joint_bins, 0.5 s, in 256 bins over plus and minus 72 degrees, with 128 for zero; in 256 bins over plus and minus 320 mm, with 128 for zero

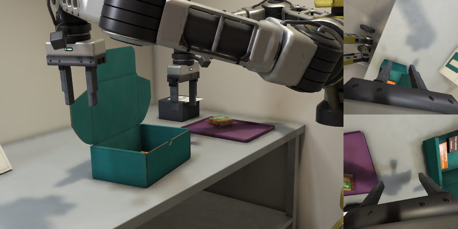R joints 105 34 -111 83 105 -79 47, 513 -182 127, 0 1 -100, 2 100 1, 91. L joints 116 52 -106 86 108 -93 -47, 486 290 230, 2 -7 -100, 99 17 0, 44. Torso joints 348. Base. Camera -148 971 406, 51 -83 -23, -86 -52 -3

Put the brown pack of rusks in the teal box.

127 155 125 121 123 125 115 212 128 128 128 128 128 128 128 103 128 128 128 128
